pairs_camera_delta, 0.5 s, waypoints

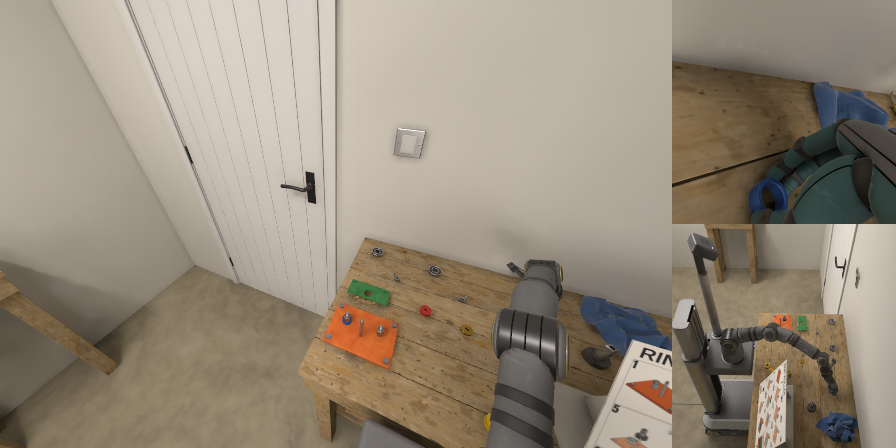R 631 260 705, 0 80 60, 99 -6 9, 20, tips 13 22 105, 20 55 106, 5 54 106. Base. Camera 644, 0 -80 -60

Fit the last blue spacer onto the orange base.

position x=-43 y=-17 z=-21 rotation rx=+0.0 ry=-0.5 rz=-0.7 grip=-15 thumb thumb_x=+1 thumb_y=+17 thumb_z=-5 index index_x=-1 index_y=-9 index_z=-2 middle middle_x=+0 middle_y=-9 middle_z=-3 | base forward=+0 left=+0 turn_left=+0.0
